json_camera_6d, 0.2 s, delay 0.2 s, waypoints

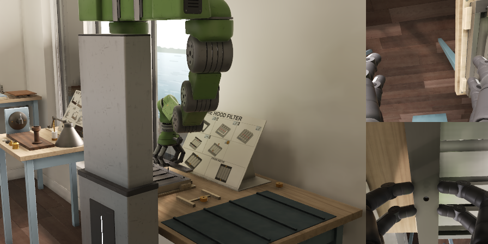R -57 181 1942, 1 98 19, -80 12 -58, 28, tips 18 -23 129, 18 21 129, -18 21 129, -18 -23 129. L -276 66 2082, 0 98 20, 47 17 -87, 126, tips 18 74 147, 18 -74 147, -18 -74 147, -18 74 147. Base. Camera 626, 0 -98 -20
{"right": {"position": [-0.057, 0.181, 1.942], "rotation": [0.595, 0.146, -0.790, -0.804, 0.120, -0.583], "gripper": 0.028, "thumb": [0.018, -0.023, 0.129], "index": [0.018, 0.021, 0.129], "middle": [-0.018, 0.021, 0.129], "ring": [-0.018, -0.023, 0.129]}, "left": {"position": [-0.276, 0.066, 2.082], "rotation": [0.883, -0.098, 0.460, 0.470, 0.175, -0.865], "gripper": 0.126, "thumb": [0.018, 0.074, 0.147], "index": [0.018, -0.074, 0.147], "middle": [-0.018, -0.074, 0.147], "ring": [-0.018, 0.074, 0.147]}, "base": [0.000, 0.000, 0.000]}

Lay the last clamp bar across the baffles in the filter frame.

{"right": {"position": [-0.063, 0.185, 1.948], "rotation": [0.604, 0.154, -0.782, -0.797, 0.123, -0.591], "gripper": 0.014, "thumb": [0.018, -0.012, 0.124], "index": [0.018, 0.002, 0.119], "middle": [-0.018, 0.001, 0.119], "ring": [-0.018, -0.002, 0.118]}, "left": {"position": [-0.275, 0.066, 2.081], "rotation": [0.880, -0.097, 0.465, 0.475, 0.172, -0.863], "gripper": 0.126, "thumb": [0.018, 0.074, 0.147], "index": [0.018, -0.074, 0.147], "middle": [-0.018, -0.074, 0.147], "ring": [-0.018, 0.074, 0.147]}, "base": [0.001, -0.001, -0.001]}
